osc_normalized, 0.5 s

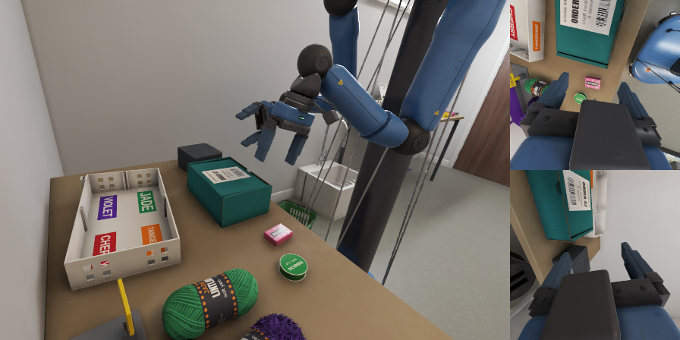R 440 -121 169, 88 29 -37, 32 21 93, 94. L 449 119 172, 26 -2 -96, -95 -20 -26, 94. Camera 743 599 386, -41 -82 -41, -91 40 10

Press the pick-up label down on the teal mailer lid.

done
